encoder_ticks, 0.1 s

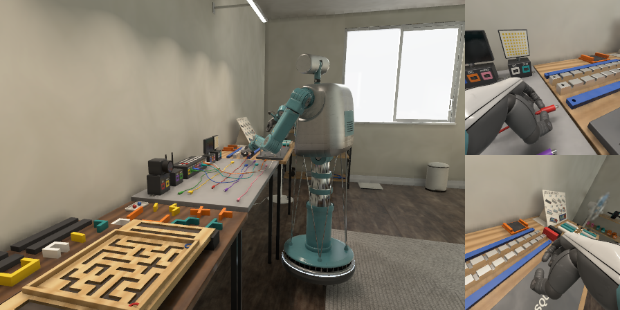R joints 32 24 -24 116 2 -98 82, 541 -235 188, 33 27 -90, 64 -77 0, 9, tips 18 30 106, 18 64 108, 6 43 74. L joints 29 17 -48 88 2 -46 87, 543 31 29, 21 -59 -78, -95 -33 -1, 0, tips 17 -35 106, 19 -56 108, 7 -44 63. Torso joints 349. Base. Camera -670 1859 436, 59 -79 -18, -80 -59 0
2414,2317,1780,3363,2073,929,2983,9,18,30,106,18,64,108,6,43,74,2377,2239,1505,3044,2073,1529,3037,0,17,-35,106,19,-56,108,7,-44,63,349,0,0,2048

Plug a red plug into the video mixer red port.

2414,2317,1780,3363,2073,929,2983,9,18,30,106,18,64,108,6,43,74,2367,2241,1514,3058,2060,1523,3047,0,19,-45,101,21,-46,102,7,-44,63,349,0,0,2048
